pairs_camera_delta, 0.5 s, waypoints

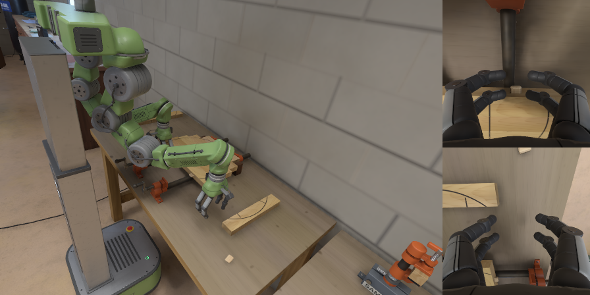R -35 231 936, -13 84 52, -76 25 -60, 65, tips 18 -41 147, 18 41 147, -18 41 146, -18 -40 146. L -306 22 1295, -12 84 52, -64 -47 61, 32, tips 18 24 131, 18 -24 131, -18 -24 130, -18 24 130. Base. Camera 807, 13 -85 -52

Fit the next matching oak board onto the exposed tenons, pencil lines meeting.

R: position x=+0 y=+0 z=+0 grip=+1 thumb thumb_x=+0 thumb_y=+0 thumb_z=+0 index index_x=+0 index_y=+0 index_z=+0 middle middle_x=+0 middle_y=+0 middle_z=+0 ring ring_x=+0 ring_y=+0 ring_z=+0 | L: position x=-2 y=-31 z=-26 rotation rx=+0.0 ry=+0.0 rz=+0.1 thumb thumb_x=+0 thumb_y=-1 thumb_z=+0 index index_x=+0 index_y=+0 index_z=+0 middle middle_x=+0 middle_y=+0 middle_z=+0 ring ring_x=+0 ring_y=+0 ring_z=+0 | base forward=+0 left=+0 turn_left=+0.0
